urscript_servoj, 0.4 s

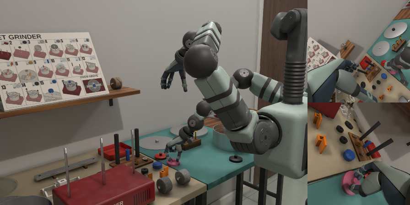R joints 117 -12 56 87 40 8 -16, 497 138 23, 0 0 -100, 87 49 0, 20, tips 12 23 105, 19 56 106, 5 56 105, -8 34 55. L joints 170 40 64 108 84 -31 -28, 401 212 369, 0 0 -100, -100 0 0, 81, tips 13 10 103, 18 -89 104, 3 -89 105, -11 -90 102. Torso joints 629. Base. Camera -404 984 573, 75 -62 -23, -64 -77 -2
servoj([2.0373, -0.2131, 0.9752, 1.5225, 0.7018, 0.1363, -0.2808]) # right
rq_move(190) # right
set_thumb([0.012, 0.023, 0.105]) # right
set_index([0.019, 0.056, 0.106]) # right
set_middle([0.005, 0.056, 0.105]) # right
set_ring([-0.008, 0.034, 0.055]) # right
servoj([2.9660, 0.6944, 1.1137, 1.8768, 1.4628, -0.5452, -0.4919]) # left
rq_move(0) # left
set_thumb([0.013, 0.010, 0.103]) # left
set_index([0.018, -0.089, 0.104]) # left
set_middle([0.003, -0.089, 0.105]) # left
set_ring([-0.011, -0.090, 0.102]) # left
set_torso([0.629])
set_base([0.000, 0.000, 0.0000])

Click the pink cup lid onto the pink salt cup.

servoj([2.0364, -0.2136, 0.9745, 1.5226, 0.7015, 0.1373, -0.2806]) # right
rq_move(229) # right
set_thumb([0.012, 0.030, 0.105]) # right
set_index([0.020, 0.048, 0.106]) # right
set_middle([0.005, 0.050, 0.105]) # right
